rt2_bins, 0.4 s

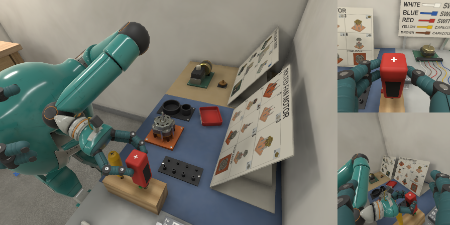R 385 -196 1212, 53 84 -9, 83 -54 -16, 126, tips 0 -75 146, 12 74 147, -12 74 147. L 495 -90 1004, 93 -3 -37, -4 -100 -2, 41, tips 0 29 145, 12 -29 146, -12 -29 147. Base. Camera 697 -286 1387, -33 68 -66, 92 39 -6

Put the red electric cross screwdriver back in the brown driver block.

0 128 128 128 128 128 128 0 128 128 128 128 128 128 128 128 128 128 128 128 128 128 128 138 128 134 128 128 123 128 128 123 128 128 128 128
